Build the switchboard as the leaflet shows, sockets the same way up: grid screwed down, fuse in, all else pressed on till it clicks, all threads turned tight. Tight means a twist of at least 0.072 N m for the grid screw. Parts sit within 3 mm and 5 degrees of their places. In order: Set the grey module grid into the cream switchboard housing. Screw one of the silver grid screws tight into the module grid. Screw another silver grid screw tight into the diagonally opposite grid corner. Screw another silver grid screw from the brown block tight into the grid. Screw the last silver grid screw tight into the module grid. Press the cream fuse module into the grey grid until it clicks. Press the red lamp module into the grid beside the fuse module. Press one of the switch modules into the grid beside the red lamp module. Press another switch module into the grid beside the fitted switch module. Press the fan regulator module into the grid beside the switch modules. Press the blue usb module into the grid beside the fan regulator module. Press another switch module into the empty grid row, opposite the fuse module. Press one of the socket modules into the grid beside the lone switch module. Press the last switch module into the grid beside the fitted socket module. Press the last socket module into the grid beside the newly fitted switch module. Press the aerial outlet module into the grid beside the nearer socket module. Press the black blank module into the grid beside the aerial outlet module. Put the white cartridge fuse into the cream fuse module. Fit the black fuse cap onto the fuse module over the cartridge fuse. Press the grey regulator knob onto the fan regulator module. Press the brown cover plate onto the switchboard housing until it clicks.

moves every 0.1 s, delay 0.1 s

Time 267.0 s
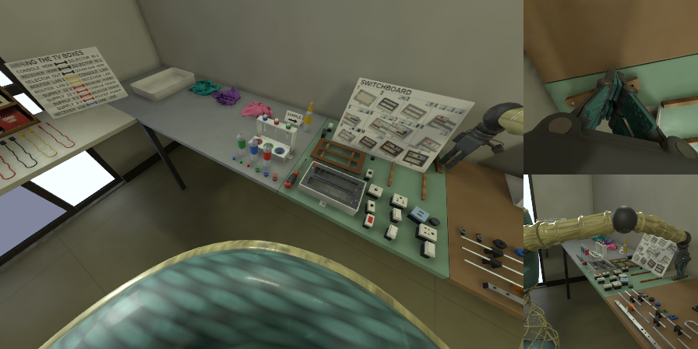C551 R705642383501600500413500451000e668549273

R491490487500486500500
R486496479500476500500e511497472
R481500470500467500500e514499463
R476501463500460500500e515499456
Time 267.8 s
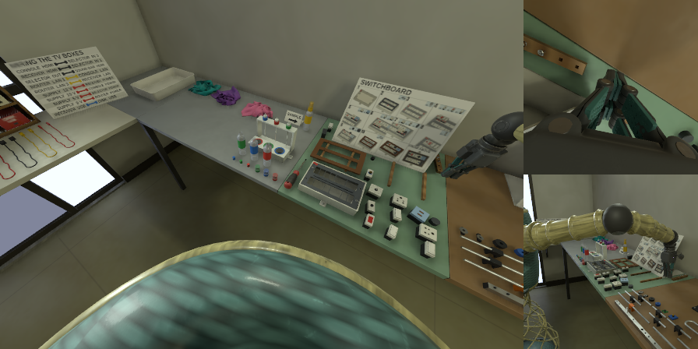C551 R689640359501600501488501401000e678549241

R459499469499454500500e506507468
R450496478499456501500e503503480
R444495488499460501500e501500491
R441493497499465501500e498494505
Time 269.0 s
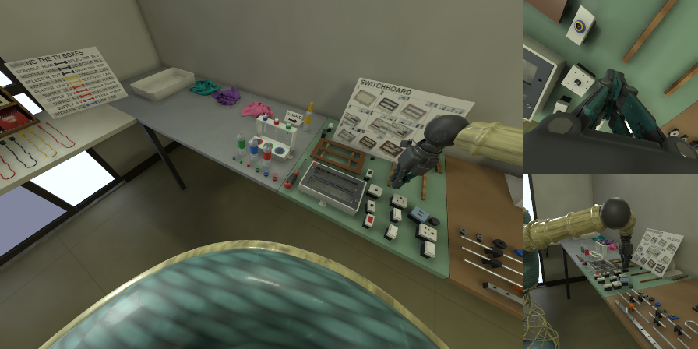C551 R620633350501600500599499488000e674540251

R446493505499474501500e487489533
R454495504500478501500e487491529
R466498503500484501500e490494522
R479505502500490501500e494500515
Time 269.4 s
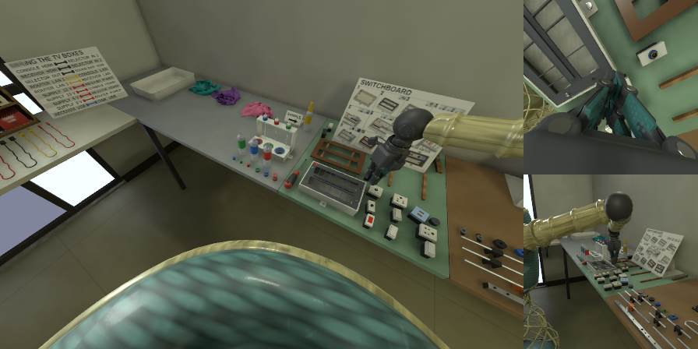C551 R599630352501600499597499524000e669536263

R490509502500495501500
R496511501
R499508500
hold
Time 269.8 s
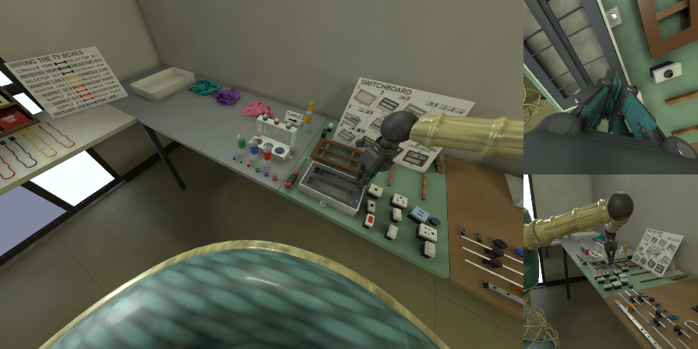C551 R595634353500600499595500530000e668537267

R500501500
hold
hold
hold
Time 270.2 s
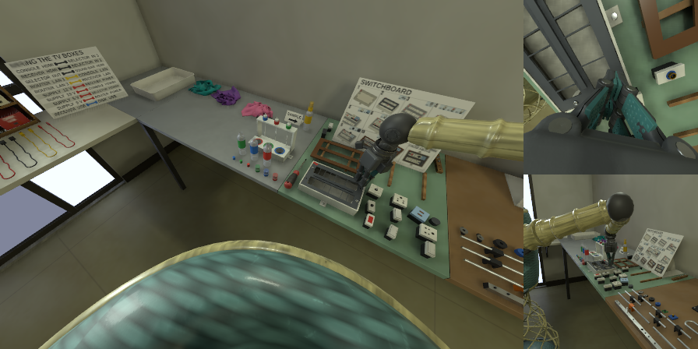C551 R595635353500600499595500530000e668537266

R500493500500500500524
R502489500500501500500
R509490499500505500500
R520495498500510500500e507503484
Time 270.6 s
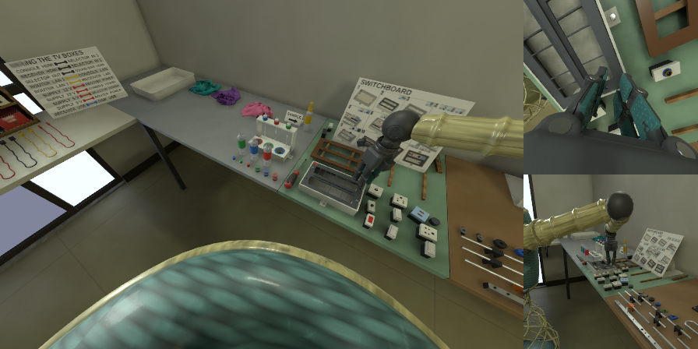C551 R597631353500600499596500527024e669536264

R536499497500517500500e512508475
R548503495500523500500e514511469
R555505494500526500500e513512467
R559505495500528499500e513513465
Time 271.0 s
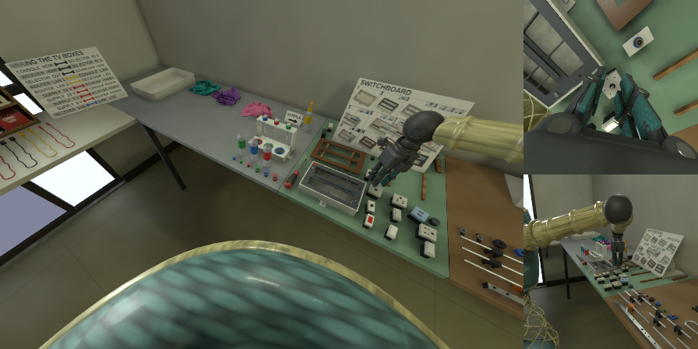C551 R615632351499600499600501496024e674540252

R561504495500529499500e511513467
R561504494500530499500e509512470
R561505494500530499500e508511471
R561505495500529499500e506510476
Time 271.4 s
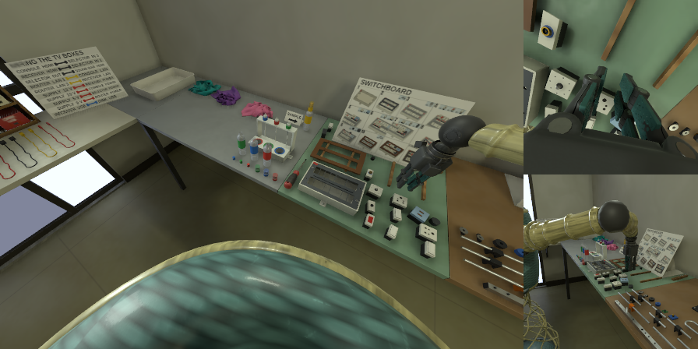C551 R642635348499600500589501454024e678546238

R561504495500529499500e505510479
R561504496500530499500e504510483
R561504501500533499500
R559503508500537499500
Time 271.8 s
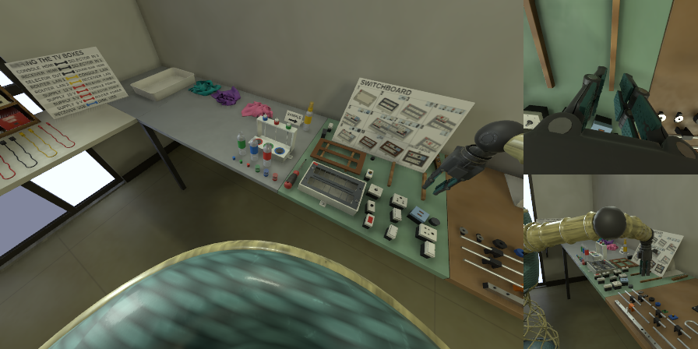C551 R668637347499600500559501419024e680550231

R553501520500542499500
R547500532500546499500e494493533
R540498541500548499500e492495545
R534497546500549499500e488493551
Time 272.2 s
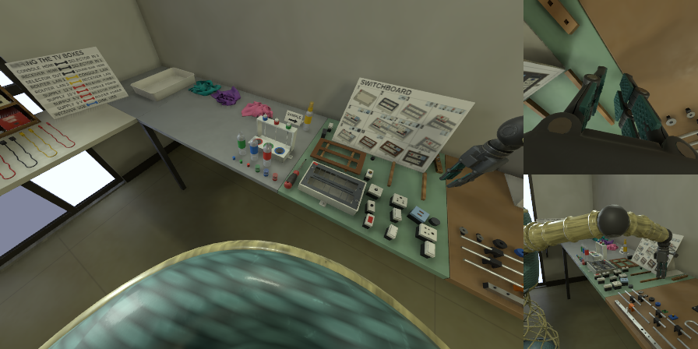C551 R690637358499600500496500400024e678548243

R530496549500548499500e485495556
R527496549500547498500e482497557
R524497544500542498500e482501552
R520499536500535499500
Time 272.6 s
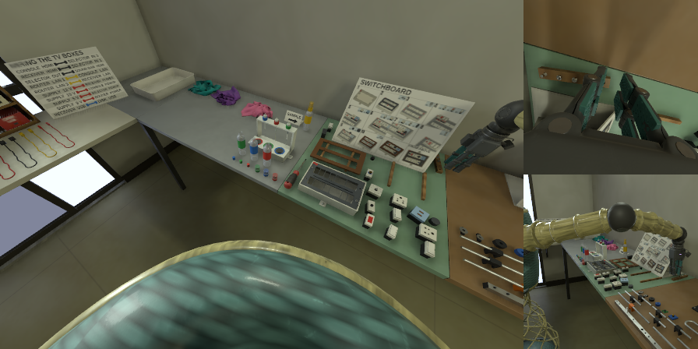C551 R703636378500600499434499425024e671547266

R513503525501524499500
R507508516501513499500
R502510508501506499500
R499510502
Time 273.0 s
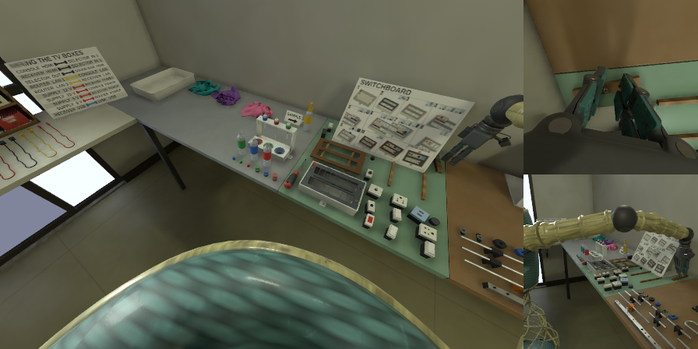C551 R707639385499600500417499444024e667550276

R498506500500500499500
hold
hold
hold
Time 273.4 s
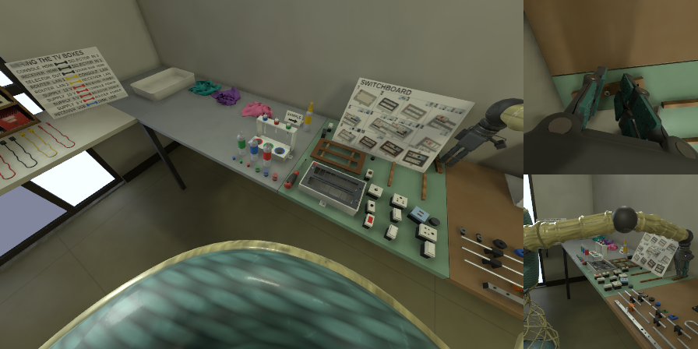C551 R707641385500600500417500444024e667551276

R499502500500500500491
R499506501
R499508501
R499507501
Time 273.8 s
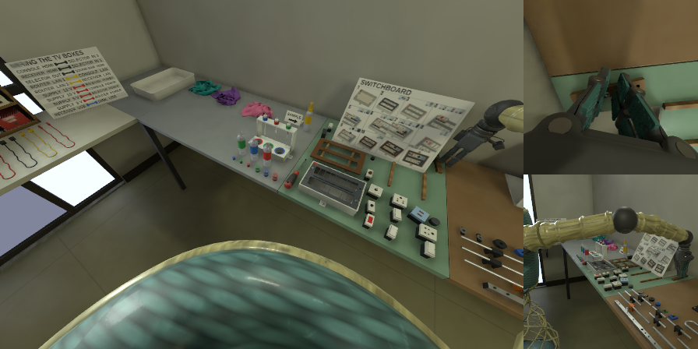C551 R707643385500600499417500444015e667552277

hold
hold
hold
R499500500
hold
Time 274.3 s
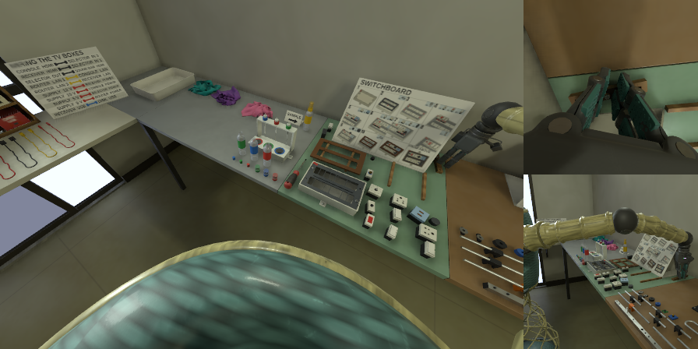C551 R707644386500600500417500444015e667552278

hold
hold
R499499500500500500485
hold
hold
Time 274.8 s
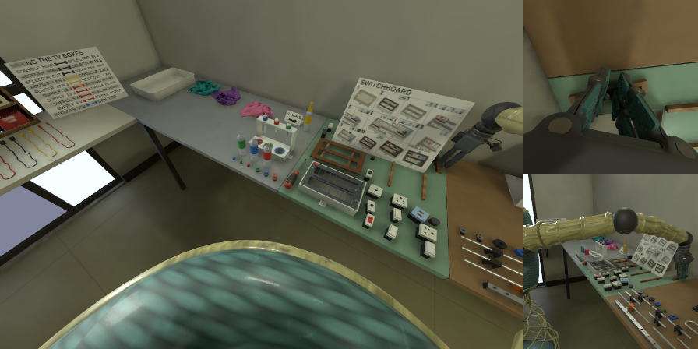C551 R707644386500600500417500444008e667552278

hold
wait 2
R499493500
R499487499500499500500
R496486494500494500500e504495489
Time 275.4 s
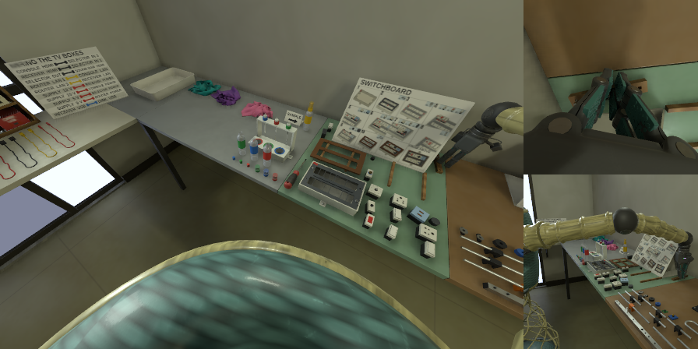C551 R707643386500600500418500443008e666551277

R491489487500488500500
R485494477500477500500
R479499467500466500500
R473501458500458500500e518497448
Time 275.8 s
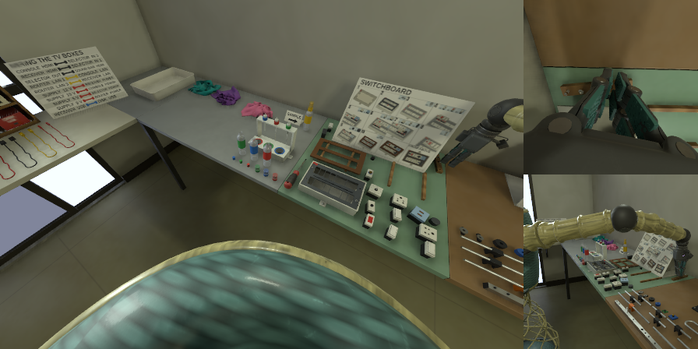C551 R702639378501600500435500424008e671547264

R469501453500453501500e519504444
R467501452500451501500e516506445
R465501454499451501500e512506449
R458500460499451500500e509507457
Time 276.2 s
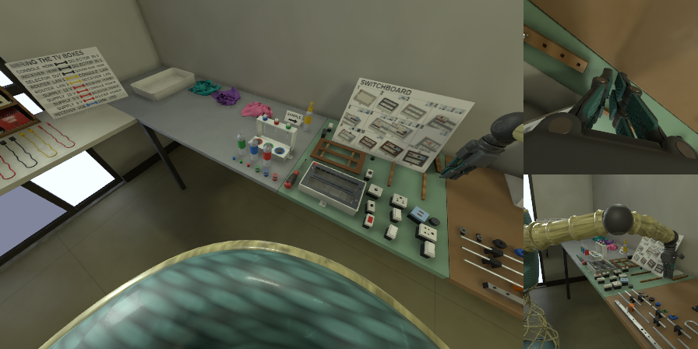C551 R689640359501600501499501400008e678549241

R450497468499452501500e506506468
R443495481499457501500e502501484
R439494491499463501500e499496499
R437492499499467500500e497492511
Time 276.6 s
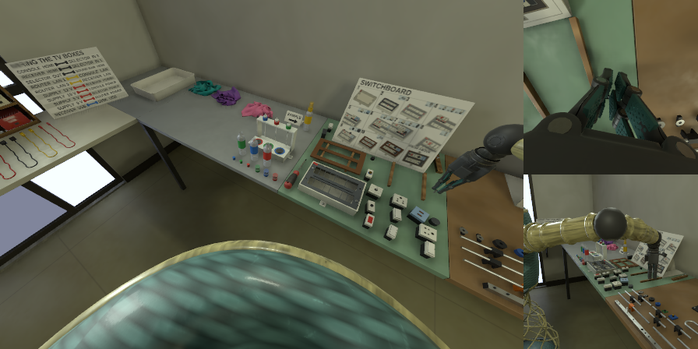C551 R667639348500600501561501421008e680550232

R436491503499469500500e496491518
R436492505499470501500e494488524
R436492506499470501500e493488527
R436492507499470501500e491487531
